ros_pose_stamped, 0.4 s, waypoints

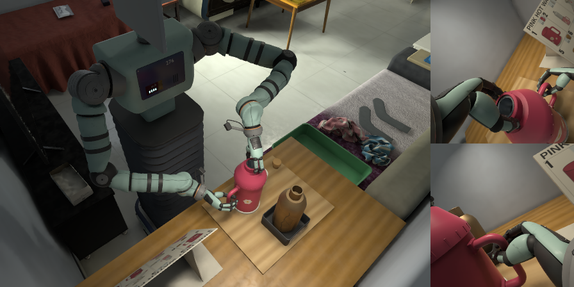R 461 23 932, 38 89 -26, 92 -40 0, 6, tips 13 30 105, 18 48 105, 3 48 105. L 450 109 1070, -1 1 -100, -95 32 1, 47, tips 15 -8 105, 18 -69 105, 3 -68 105. Base. Camera 860 -420 1924, -50 43 -75, 63 77 2
right_pose: {position: {x: 0.4613, y: 0.0233, z: 0.9322}, orientation: {x: -0.664, y: -0.435, z: -0.508, w: 0.334}}
right_gripper: {position: 0.0058}
right_thumb: {thumb_x: 0.0129, thumb_y: 0.0299, thumb_z: 0.1046}
right_index: {index_x: 0.0182, index_y: 0.0483, index_z: 0.1048}
right_middle: {middle_x: 0.0031, middle_y: 0.0482, middle_z: 0.1048}
left_pose: {position: {x: 0.4496, y: 0.1087, z: 1.0697}, orientation: {x: -0.583, y: 0.812, z: 0.007, w: 0.001}}
left_gripper: {position: 0.0474}
left_thumb: {thumb_x: 0.0151, thumb_y: -0.0081, thumb_z: 0.1046}
left_index: {index_x: 0.0175, index_y: -0.0687, index_z: 0.1053}
left_middle: {middle_x: 0.0025, middle_y: -0.0675, middle_z: 0.1050}
base: {forward: 0.0000, left: 0.0000, turn_left: 0.000}

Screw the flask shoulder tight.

right_pose: {position: {x: 0.4616, y: 0.0229, z: 0.9321}, orientation: {x: -0.664, y: -0.434, z: -0.509, w: 0.334}}
right_gripper: {position: 0.0045}
right_thumb: {thumb_x: 0.0126, thumb_y: 0.0310, thumb_z: 0.1042}
right_middle: {middle_x: 0.0031, middle_y: 0.0475, middle_z: 0.1049}
left_pose: {position: {x: 0.4495, y: 0.1097, z: 1.0688}, orientation: {x: -0.190, y: 0.982, z: 0.006, w: -0.001}}
left_gripper: {position: 0.0328}
left_thumb: {thumb_x: 0.0131, thumb_y: -0.0392, thumb_z: 0.0976}
left_index: {index_x: 0.0171, index_y: -0.0474, index_z: 0.1012}
left_middle: {middle_x: 0.0034, middle_y: -0.0562, middle_z: 0.1022}
base: {forward: 0.0000, left: -0.0007, turn_left: 0.000}
